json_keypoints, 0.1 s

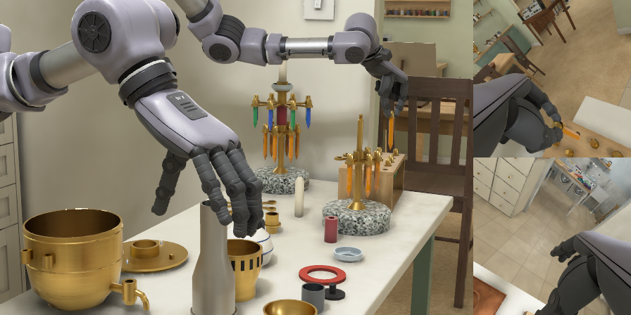R 600 -440 270, 0 0 -100, 100 0 0, 96, tips 15 -12 123, 26 105 124, 5 106 125, -16 106 122, -40 102 103. L 496 652 225, 0 1 -100, -47 -88 -1, 0, tips 14 -35 124, 21 -56 125, 5 -44 65, -12 -41 58, -27 -39 53. Base. Camera 989 -1107 506, -45 86 -22, 88 47 1
{"right": {"points": [600.3, -439.7, 390.3, 542.3, -439.7, 270.3, 658.3, -439.7, 270.3], "thumb": [15.0, -12.0, 123.1], "index": [25.9, 105.4, 124.4], "middle": [5.0, 106.3, 125.3], "ring": [-16.1, 106.2, 121.7], "little": [-39.7, 102.0, 103.2]}, "left": {"points": [496.0, 650.7, 344.9, 491.1, 642.9, 224.8, 500.7, 660.7, 224.9], "thumb": [14.4, -34.6, 123.9], "index": [21.2, -55.7, 125.4], "middle": [5.0, -43.8, 64.6], "ring": [-11.6, -41.3, 57.8], "little": [-27.4, -38.5, 52.7]}, "base": [0.0, 0.0, 0.000]}

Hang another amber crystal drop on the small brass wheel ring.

{"right": {"points": [600.0, -440.1, 390.3, 542.0, -440.1, 270.3, 658.0, -440.1, 270.3]}, "left": {"points": [489.4, 603.7, 360.6, 484.2, 595.5, 240.6, 493.6, 613.1, 240.6], "thumb": [17.3, -47.6, 119.5], "index": [20.2, -42.2, 119.9], "middle": [5.0, -44.3, 63.5], "ring": [-11.5, -41.7, 56.9], "little": [-27.2, -39.0, 51.6]}}
